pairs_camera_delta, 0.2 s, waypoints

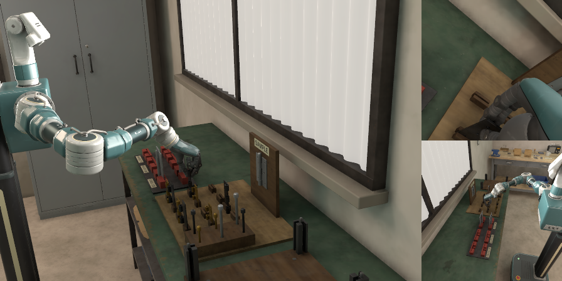R -74 113 1563, 6 94 32, 95 -16 28, 0, tips 15 39 124, 24 53 125, 7 53 125, -10 41 58, -21 41 53. Base. Camera 1490, -6 -94 -33

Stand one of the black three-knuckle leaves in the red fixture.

position x=-2 y=-21 z=-7 rotation rx=+0.0 ry=+0.1 rz=-0.2 grip=+1 thumb thumb_x=+1 thumb_y=+12 thumb_z=-4 index index_x=-1 index_y=-5 index_z=-2 middle middle_x=-1 middle_y=-7 middle_z=-4 ring ring_x=-1 ring_y=+1 ring_z=-1 little little_x=+0 little_y=+1 little_z=-1 | base forward=+0 left=+0 turn_left=+0.0
